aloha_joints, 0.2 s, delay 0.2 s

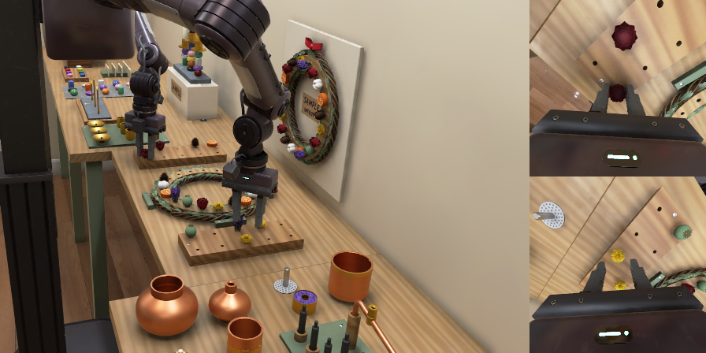R joints 78 65 -120 113 -52 -20 85, 335 -292 87, 0 0 -100, -73 69 0, 42. L joints 62 65 -124 122 -38 -38 -2, 213 246 43, 0 0 -100, 73 -69 0, 27. Torso joints 857. Base. Camera -73 -1307 664, 37 84 -40, 93 -37 7
[1.077, 1.130, -2.168, 2.121, -0.664, -0.668, -0.029, 0.24, 1.359, 1.142, -2.100, 1.965, -0.911, -0.346, 1.485, 0.38, 0.857, 0.000, 0.000, 0.000]

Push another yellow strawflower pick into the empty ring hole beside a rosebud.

[1.093, 1.153, -2.160, 2.152, -0.695, -0.670, -0.016, 0.00, 1.359, 1.142, -2.100, 1.965, -0.911, -0.347, 1.484, 0.38, 0.857, 0.000, 0.000, 0.000]
